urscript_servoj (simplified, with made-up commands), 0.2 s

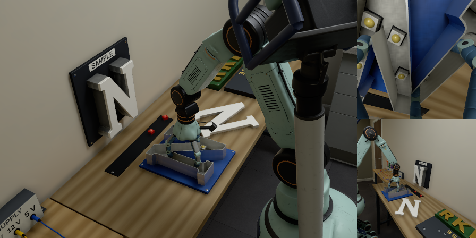R joints 17 13 125 8 34 -106, 349 -106 907, 1 3 -100, 13 99 3, 112, tips 0 -74 144, 53 27 147, -52 27 147. Torso joints 248. Base. Camera -49 793 1798, 34 -72 -60, -92 -39 -5
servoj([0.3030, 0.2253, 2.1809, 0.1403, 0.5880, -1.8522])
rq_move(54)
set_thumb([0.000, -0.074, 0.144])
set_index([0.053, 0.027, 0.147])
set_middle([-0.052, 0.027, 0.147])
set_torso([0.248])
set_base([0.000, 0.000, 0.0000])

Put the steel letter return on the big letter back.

servoj([0.3080, 0.2261, 2.1797, 0.1373, 0.5875, -1.8542])
rq_move(56)
set_thumb([0.000, -0.076, 0.144])
set_index([0.054, 0.027, 0.147])
set_middle([-0.053, 0.027, 0.147])
